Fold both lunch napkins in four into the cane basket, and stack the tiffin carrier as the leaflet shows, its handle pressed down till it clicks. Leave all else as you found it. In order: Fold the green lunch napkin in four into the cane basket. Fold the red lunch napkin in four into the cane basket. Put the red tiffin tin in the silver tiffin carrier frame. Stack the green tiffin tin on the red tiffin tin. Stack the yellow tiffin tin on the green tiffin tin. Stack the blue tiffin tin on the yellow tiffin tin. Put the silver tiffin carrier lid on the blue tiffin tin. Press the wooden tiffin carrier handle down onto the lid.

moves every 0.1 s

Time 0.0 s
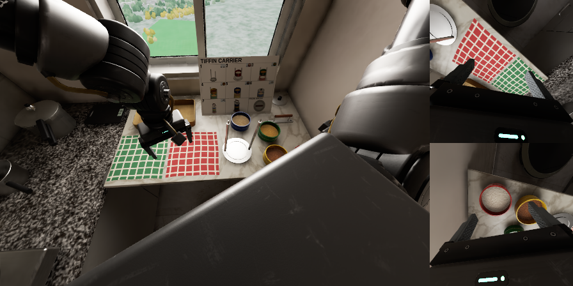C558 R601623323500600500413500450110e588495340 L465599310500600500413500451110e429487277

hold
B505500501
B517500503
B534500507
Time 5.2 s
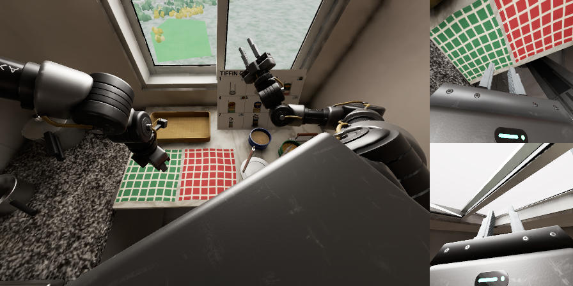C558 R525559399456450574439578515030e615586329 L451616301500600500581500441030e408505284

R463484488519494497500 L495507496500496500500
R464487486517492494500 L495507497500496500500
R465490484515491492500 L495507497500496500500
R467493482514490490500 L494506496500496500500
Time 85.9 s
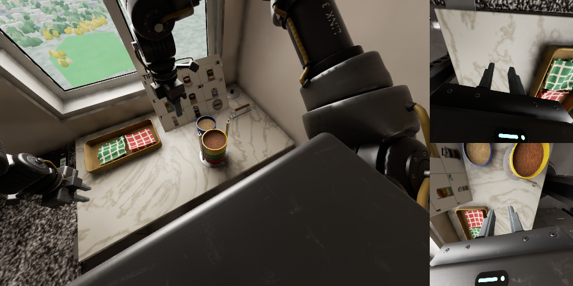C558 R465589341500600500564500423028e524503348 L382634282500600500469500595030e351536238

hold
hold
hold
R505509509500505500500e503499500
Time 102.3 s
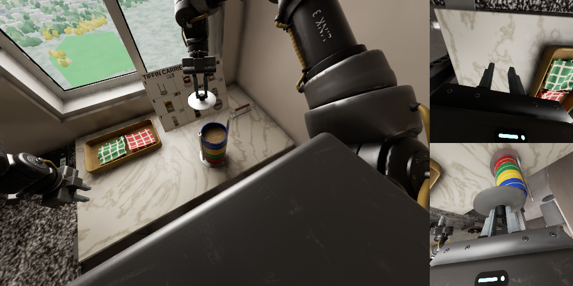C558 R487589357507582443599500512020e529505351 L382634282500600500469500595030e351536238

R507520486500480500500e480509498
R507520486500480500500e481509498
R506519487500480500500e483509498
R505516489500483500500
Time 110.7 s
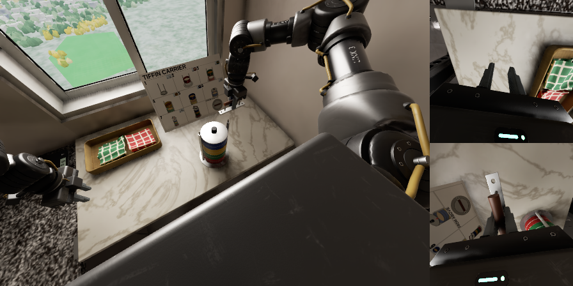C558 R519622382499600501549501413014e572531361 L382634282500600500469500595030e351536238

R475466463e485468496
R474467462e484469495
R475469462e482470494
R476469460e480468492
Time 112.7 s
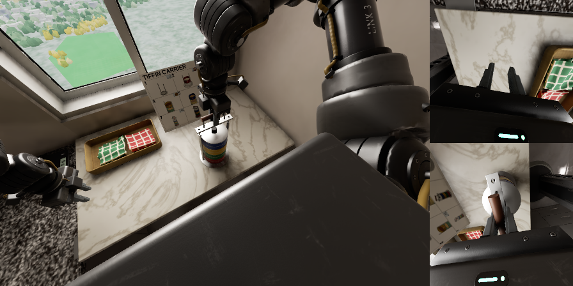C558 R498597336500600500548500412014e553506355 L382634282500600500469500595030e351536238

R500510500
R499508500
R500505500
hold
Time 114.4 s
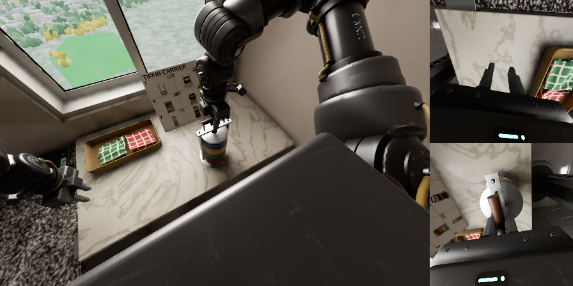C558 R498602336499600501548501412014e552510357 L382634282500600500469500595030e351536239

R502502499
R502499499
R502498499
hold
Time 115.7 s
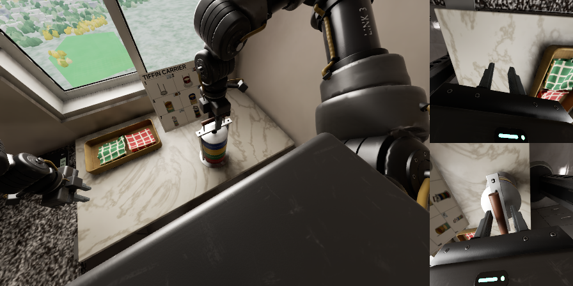C558 R499597335500600500548500412039e553506355 L382634282500600500469500595030e351536238

R509468515
R517476528e531484490
R524486540e533488490
R524492540e529495493
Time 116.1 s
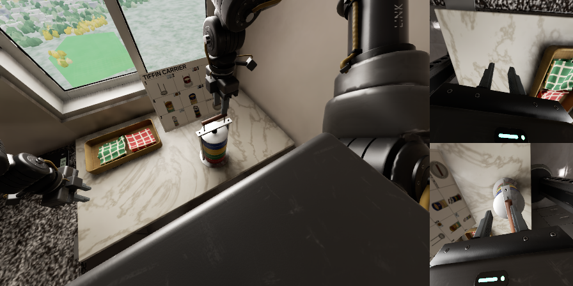C558 R505587346500600500548500412039e564500351 L382634282500600500469500595030e351536238

R519495532e521501497
R510497518e511501499
R503499506e504500500
hold
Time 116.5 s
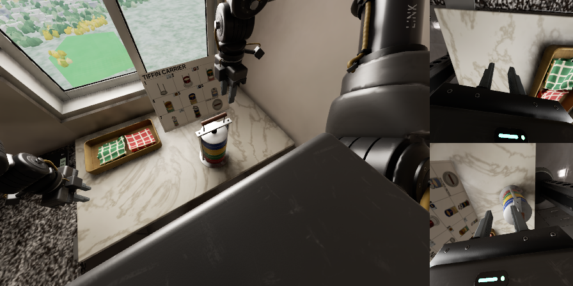C558 R510585355500600500548500412039e570500350 L382634282500600500469500595030e351536238

hold
hold
hold
hold
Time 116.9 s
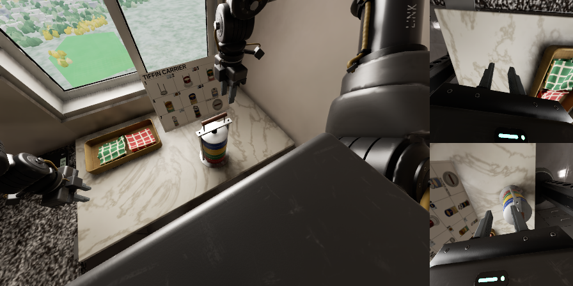C558 R510585355500600500548500412039e570500350 L382634282500600500469500595030e351536238

hold
hold
hold
hold
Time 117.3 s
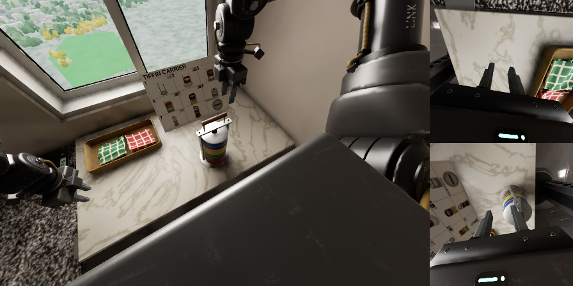C558 R510585355500600500548500412039e570500350 L382634282500600500469500595030e351536238

hold
hold
hold
hold
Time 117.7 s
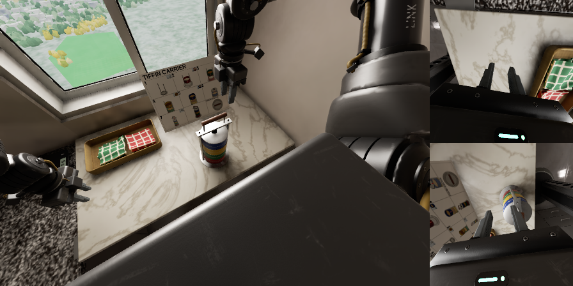C558 R510585355500600500548500412039e570500350 L382634282500600500469500595030e351536238

hold
hold
hold
hold
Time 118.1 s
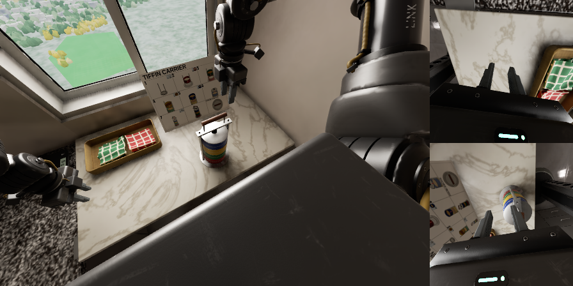C558 R510585355500600500548500412039e570500350 L382634282500600500469500595030e351536238

done
